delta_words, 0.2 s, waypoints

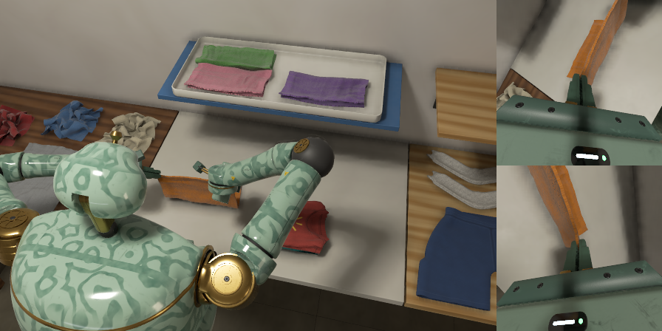R -108 1072 880, -2 82 57, 31 -54 78, 3. L -334 1063 926, 57 70 42, 8 46 -88, 2. Base. Camera 1217, -3 74 67, 100 4 0

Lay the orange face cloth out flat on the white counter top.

R down 20 near 20 tipnear 1 close 2 L left 10 down 20 near 20 tipnear 1 close 2 B500500500
